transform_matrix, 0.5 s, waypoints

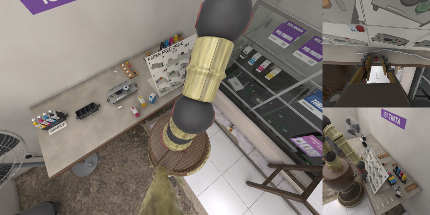R 218 -381 871, 0 0 -100, -13 -99 0, 30. Base. Camera 5 128 1653, 28 -28 -92, -73 -69 -1
matrix: 0.992 -0.128 -0.002 0.218 -0.128 -0.992 0.002 -0.381 -0.003 -0.002 -1.000 0.871; gripper: 0.030
base: 0.000 0.000 0.000

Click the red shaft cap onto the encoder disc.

matrix: 0.990 -0.139 -0.005 0.218 -0.139 -0.990 -0.003 -0.381 -0.005 0.003 -1.000 0.871; gripper: 0.000
base: 0.001 0.001 0.000
